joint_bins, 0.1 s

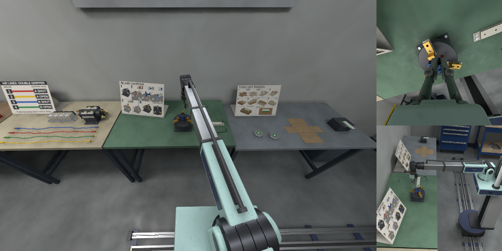R joints -12 96 186 186 0 -96 -147, 858 175 174, 0 0 -100, -36 -93 0, 8. Torso joints 691. Base. Head -1 47. Camera 35 169 821, 68 -1 -73, -2 -100 0

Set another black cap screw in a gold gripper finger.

127 125 131 131 128 130 112 14 128 128 128 128 128 128
